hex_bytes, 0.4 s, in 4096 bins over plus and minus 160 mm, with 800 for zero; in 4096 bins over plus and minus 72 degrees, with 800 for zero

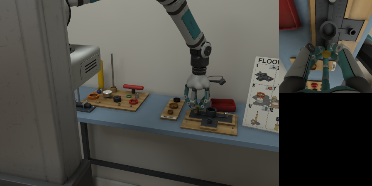R 243 536 1141, 0 100 0, -92 0 -38, 24, tips 0 -17 146, 19 -6 147, 14 18 146, -11 17 147, -17 -5 147. Base. Camera 1356, -1 38 92, 100 2 0

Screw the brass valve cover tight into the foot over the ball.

80D7FC7FE800801A72F058007CA82884C7ED83482C84B8337CF8438417BD7EA841800800800
